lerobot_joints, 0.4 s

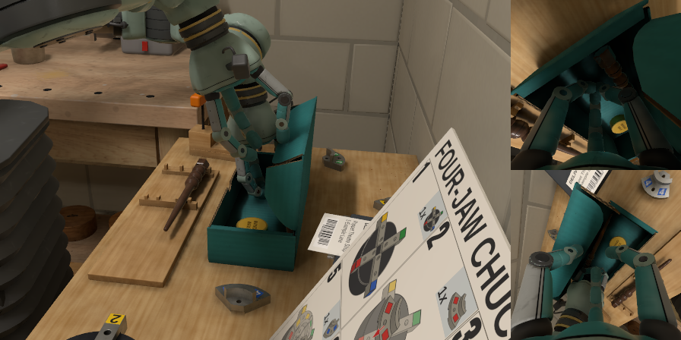R joints 111 17 -100 102 -130 102 64, 551 -48 148, 44 -9 -89, -88 17 -45, 38, tips 0 -31 147, 21 13 146, -22 13 146. L joints 88 22 -89 90 -129 97 27, 565 59 16, 18 -10 -98, 96 -18 19, 0, tips 0 5 147, 6 -3 145, -4 -4 145. Torso joints 256. Camera 519 -728 430, 3 90 -43, 100 -3 2
{"right_j1.pos": 110.9, "right_j2.pos": 17.3, "right_j3.pos": -99.9, "right_j4.pos": 101.5, "right_j5.pos": -129.7, "right_j6.pos": 102.3, "right_j7.pos": 63.6, "right_grip.pos": 27, "right_thumb_x.pos": 0.0, "right_thumb_y.pos": -30.5, "right_thumb_z.pos": 146.9, "right_index_x.pos": 21.4, "right_index_y.pos": 12.6, "right_index_z.pos": 146.1, "right_middle_x.pos": -21.8, "right_middle_y.pos": 12.5, "right_middle_z.pos": 146.3, "left_j1.pos": 87.7, "left_j2.pos": 22.5, "left_j3.pos": -88.8, "left_j4.pos": 90.2, "left_j5.pos": -129.1, "left_j6.pos": 97.2, "left_j7.pos": 27.4, "left_grip.pos": 0, "left_thumb_x.pos": 0.0, "left_thumb_y.pos": 5.2, "left_thumb_z.pos": 146.7, "left_index_x.pos": 6.0, "left_index_y.pos": -2.6, "left_index_z.pos": 144.5, "left_middle_x.pos": -3.9, "left_middle_y.pos": -3.6, "left_middle_z.pos": 144.6, "t1.pos": 255.9}

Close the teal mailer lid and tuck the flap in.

{"right_j1.pos": 108.3, "right_j2.pos": 16.7, "right_j3.pos": -98.5, "right_j4.pos": 90.1, "right_j5.pos": -120.0, "right_j6.pos": 102.7, "right_j7.pos": 52.0, "right_grip.pos": 30, "right_thumb_x.pos": 0.0, "right_thumb_y.pos": -31.2, "right_thumb_z.pos": 146.8, "right_index_x.pos": 24.6, "right_index_y.pos": 14.5, "right_index_z.pos": 147.1, "right_middle_x.pos": -23.8, "right_middle_y.pos": 13.6, "right_middle_z.pos": 146.3, "left_j1.pos": 86.6, "left_j2.pos": 22.4, "left_j3.pos": -89.4, "left_j4.pos": 89.4, "left_j5.pos": -129.2, "left_j6.pos": 96.8, "left_j7.pos": 27.2, "left_grip.pos": 25, "left_thumb_x.pos": 0.0, "left_thumb_y.pos": -22.4, "left_thumb_z.pos": 126.9, "left_index_x.pos": -23.5, "left_index_y.pos": 13.2, "left_index_z.pos": 119.0, "left_middle_x.pos": 25.4, "left_middle_y.pos": 14.4, "left_middle_z.pos": 118.2, "t1.pos": 255.4}
